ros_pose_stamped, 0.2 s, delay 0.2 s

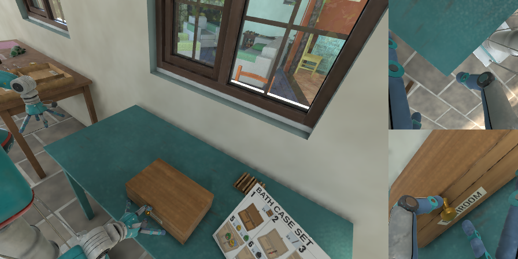R 348 -384 79, 86 -1 -50, -50 0 -86, 41, tips 0 -28 122, 96 0 108, 0 27 123, -96 0 108. L 326 337 159, 0 -13 -99, 0 -99 13, 84, tips 0 15 123, 94 0 111, 0 -83 118, -96 0 108. Base. Camera 108 -699 811, 67 42 -61, 59 -80 10
right_pose: {position: {x: 0.3481, y: -0.3838, z: 0.0790}, orientation: {x: -0.611, y: 0.615, z: -0.354, w: 0.351}}
right_gripper: {position: 0.0414}
right_thumb: {thumb_x: 0.0000, thumb_y: -0.0275, thumb_z: 0.1217}
right_index: {index_x: 0.0961, index_y: 0.0000, index_z: 0.1085}
right_middle: {middle_x: 0.0000, middle_y: 0.0272, middle_z: 0.1234}
right_ring: {ring_x: -0.0965, ring_y: 0.0000, ring_z: 0.1083}
left_pose: {position: {x: 0.3257, y: 0.3369, z: 0.1586}, orientation: {x: 0.998, y: 0.000, z: 0.000, w: 0.065}}
left_gripper: {position: 0.0842}
left_thumb: {thumb_x: 0.0000, thumb_y: 0.0149, thumb_z: 0.1229}
left_index: {index_x: 0.0938, index_y: 0.0000, index_z: 0.1108}
left_middle: {middle_x: 0.0000, middle_y: -0.0827, middle_z: 0.1178}
left_ring: {ring_x: -0.0963, ring_y: 0.0000, ring_z: 0.1085}
base: {forward: 0.0000, left: 0.0000, turn_left: 0.000}

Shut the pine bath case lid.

right_pose: {position: {x: 0.3426, y: -0.3834, z: 0.0804}, orientation: {x: -0.611, y: 0.615, z: -0.354, w: 0.351}}
right_gripper: {position: 0.0419}
right_thumb: {thumb_x: 0.0000, thumb_y: -0.0281, thumb_z: 0.1224}
right_index: {index_x: 0.0969, index_y: 0.0000, index_z: 0.1081}
right_middle: {middle_x: 0.0000, middle_y: 0.0277, middle_z: 0.1234}
right_ring: {ring_x: -0.0965, ring_y: 0.0000, ring_z: 0.1085}
left_pose: {position: {x: 0.3258, y: 0.3368, z: 0.1586}, orientation: {x: 0.998, y: 0.000, z: 0.000, w: 0.065}}
left_gripper: {position: 0.0838}
left_thumb: {thumb_x: 0.0000, thumb_y: 0.0148, thumb_z: 0.1229}
left_index: {index_x: 0.0948, index_y: 0.0000, index_z: 0.1095}
left_middle: {middle_x: 0.0000, middle_y: -0.0827, middle_z: 0.1179}
left_ring: {ring_x: -0.0962, ring_y: 0.0000, ring_z: 0.1081}
base: {forward: -0.0001, left: 0.0000, turn_left: 0.000}
